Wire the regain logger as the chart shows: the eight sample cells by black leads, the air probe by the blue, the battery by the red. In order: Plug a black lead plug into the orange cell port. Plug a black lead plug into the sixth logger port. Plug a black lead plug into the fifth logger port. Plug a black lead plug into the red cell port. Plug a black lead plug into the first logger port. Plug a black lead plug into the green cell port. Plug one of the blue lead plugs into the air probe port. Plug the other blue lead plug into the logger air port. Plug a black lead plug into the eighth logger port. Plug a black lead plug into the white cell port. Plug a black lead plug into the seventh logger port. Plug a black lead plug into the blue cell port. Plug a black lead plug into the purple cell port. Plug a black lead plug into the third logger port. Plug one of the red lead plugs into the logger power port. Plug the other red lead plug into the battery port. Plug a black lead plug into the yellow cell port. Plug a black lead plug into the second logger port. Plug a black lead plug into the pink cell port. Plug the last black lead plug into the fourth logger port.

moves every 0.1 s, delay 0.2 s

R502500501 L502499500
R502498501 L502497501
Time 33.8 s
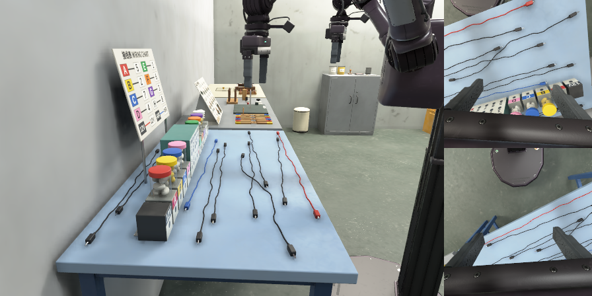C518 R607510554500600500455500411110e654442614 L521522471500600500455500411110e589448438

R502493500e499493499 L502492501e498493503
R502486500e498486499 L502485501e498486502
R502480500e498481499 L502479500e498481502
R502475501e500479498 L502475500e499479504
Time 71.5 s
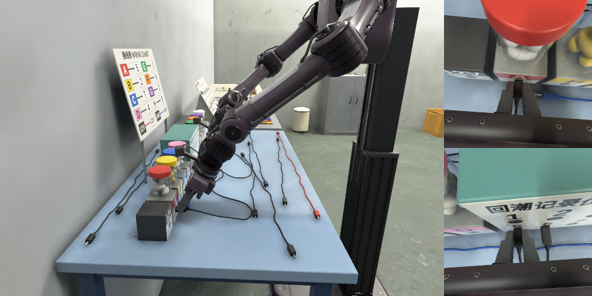C518 R471603517447585504507500600013e547512578 L466604440447585504507500600013e559497419

R504498501 L503497501
L504497501
hold
hold
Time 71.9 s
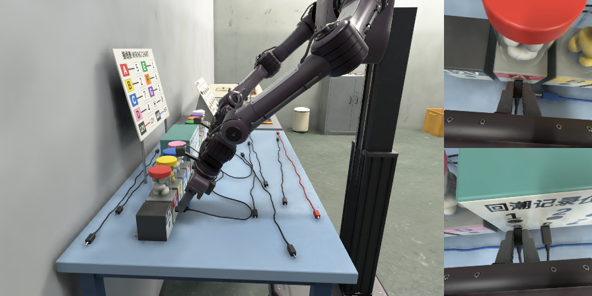C518 R471603517446584504507500600013e547513580 L466604440446584504506500600013e560497418

L503497501
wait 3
R504498501500500500514 L503497501500500500514
R504498501500500500512 L503497501500500500512
hold
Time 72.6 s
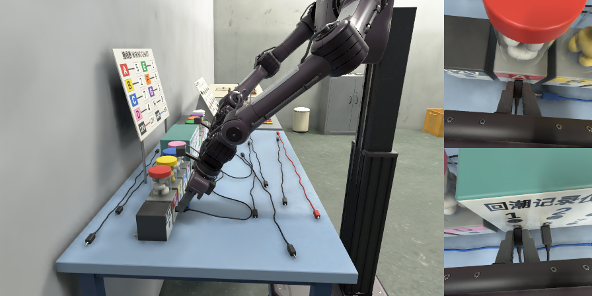C518 R471603517445584503507500600013e547513580 L466604440446584504506500600013e560497418

hold
R502498501
hold
R502497501 L503498500
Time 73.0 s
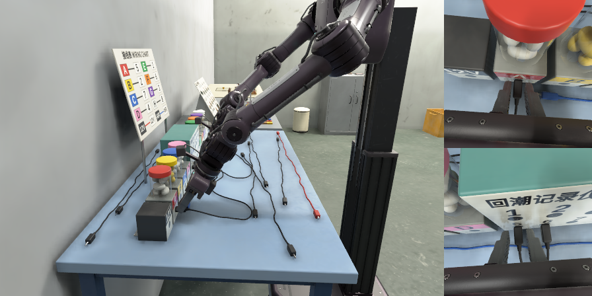C518 R472603517445584503507500600025e547513580 L467604440446584504506500600025e560496418

R505493501 L506494500
R510488501 L511488499500499500500
R515483504500502500500 L517482498500497501500
R518481507500505500503 L521480496500494501503
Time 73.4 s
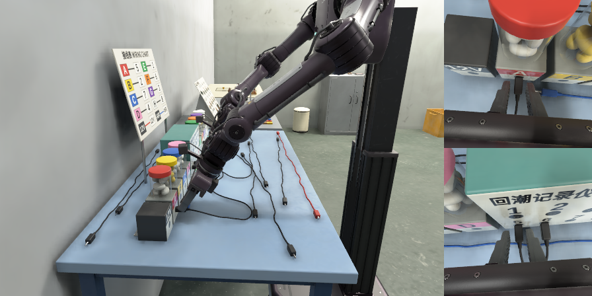C518 R474600517445584504507500600025e547513583 L469601439446584503506500600025e562494415

R519486511500508500500 L523485494500490500500
R518492514500511500500 L523492492500486500500
R516498517500514500500 L522497490500483500500
R515500517500515500500 L522499489500482500503
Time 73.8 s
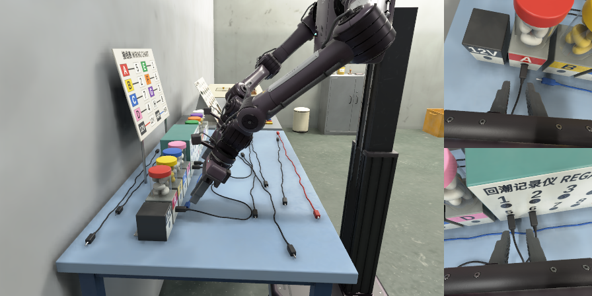C518 R482594521446584510518500598025e549516590 L479595436445584495491500600025e569489410

R516500518500514500500 L522499489500482500500
R517500518500514500500 L524499490500482500500
R517500518500515500500 L525499489499481499500
R517500518500515500500 L524499490499481500500
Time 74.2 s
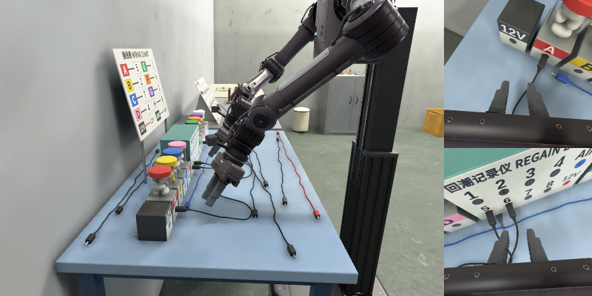C518 R489594529450584521540501592028e554520593 L488595431449584480463499593028e573487408

R516500518500514500500 L523500490500482500500
R516500518501514500500 L524500489500482500500
R517500518501515500500 L524499489500482500500
R517500517500515500500 L524499490500482500500
